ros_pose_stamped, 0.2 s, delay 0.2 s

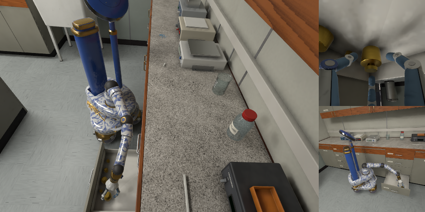R 586 -457 53, 7 -49 -87, 92 -31 25, 76, tips 0 -46 146, 40 23 147, -40 23 147. Camera 987 -502 1402, -42 51 -75, 71 70 8
pose: {position: {x: 0.5864, y: -0.4572, z: 0.0526}, orientation: {x: 0.801, y: 0.540, z: -0.113, w: 0.233}}
gripper: {position: 0.0763}
thumb: {thumb_x: 0.0000, thumb_y: -0.0458, thumb_z: 0.1465}
index: {index_x: 0.0398, index_y: 0.0233, index_z: 0.1468}
middle: {middle_x: -0.0402, middle_y: 0.0234, middle_z: 0.1466}

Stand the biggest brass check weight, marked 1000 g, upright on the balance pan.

pose: {position: {x: 0.5872, y: -0.4632, z: 0.0418}, orientation: {x: 0.800, y: 0.541, z: -0.111, w: 0.234}}
gripper: {position: 0.0651}
thumb: {thumb_x: 0.0000, thumb_y: -0.0393, thumb_z: 0.1465}
index: {index_x: 0.0344, index_y: 0.0200, index_z: 0.1468}
middle: {middle_x: -0.0362, middle_y: 0.0204, middle_z: 0.1466}
